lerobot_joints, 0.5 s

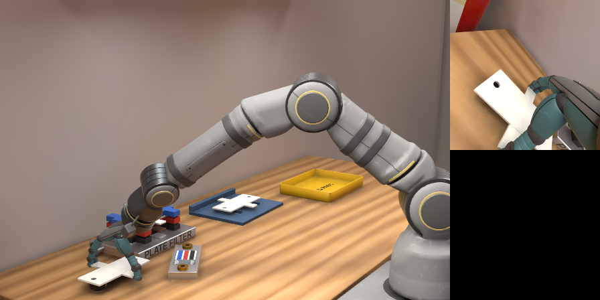R joints -30 43 -5 83 -36 22 55, 593 225 820, 2 -2 -100, 100 3 2, 81, tips 13 -20 98, 18 97 99, 3 98 101. Torso joints 476. Base. Camera -313 1111 1337, 57 -79 -22, -81 -59 0
{"j1.pos": -30.2, "j2.pos": 43.4, "j3.pos": -5.1, "j4.pos": 83.4, "j5.pos": -36.1, "j6.pos": 22.4, "j7.pos": 55.1, "grip.pos": 100, "thumb_x.pos": 12.8, "thumb_y.pos": -19.9, "thumb_z.pos": 97.5, "index_x.pos": 17.8, "index_y.pos": 97.4, "index_z.pos": 99.1, "middle_x.pos": 3.5, "middle_y.pos": 97.7, "middle_z.pos": 100.6, "t1.pos": 475.7, "forward.pos": 0.0, "left.pos": 0.0, "turn_left.pos": 0.0}

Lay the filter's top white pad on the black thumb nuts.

{"j1.pos": -30.5, "j2.pos": 43.7, "j3.pos": -5.4, "j4.pos": 83.4, "j5.pos": -36.2, "j6.pos": 22.1, "j7.pos": 55.5, "grip.pos": 100, "thumb_x.pos": 10.6, "thumb_y.pos": -21.9, "thumb_z.pos": 96.6, "index_x.pos": 17.8, "index_y.pos": 98.6, "index_z.pos": 98.0, "middle_x.pos": 3.5, "middle_y.pos": 98.9, "middle_z.pos": 99.7, "t1.pos": 475.7, "forward.pos": 0.0, "left.pos": -0.1, "turn_left.pos": 0.0}
